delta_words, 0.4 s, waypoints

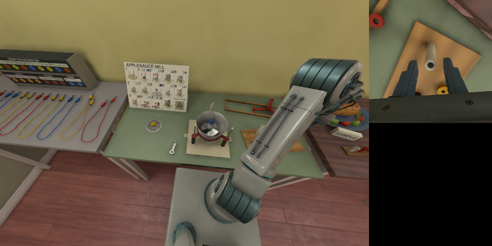R 634 549 382, 0 100 1, 58 0 -81, 36. Base. Camera 652, 0 81 59, 100 0 0

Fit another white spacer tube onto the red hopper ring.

R down 25 B500500500
